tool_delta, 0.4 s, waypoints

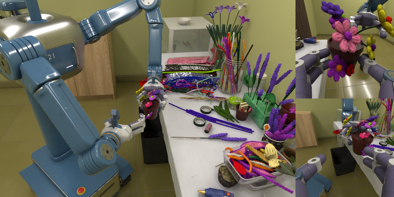R -72 468 577, 25 23 94, 97 -9 -23, 71, tips 0 -45 146, 12 44 147, -12 43 147. L 9 494 681, -9 17 -98, -100 0 9, 50, tips 0 34 145, 12 -35 146, -12 -30 146. Camera 609, -1 55 83, 100 1 0

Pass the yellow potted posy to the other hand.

R496504513490515512501t500500500i500500500m500500500 L503540508471500505484t500493499i500505499m500505499
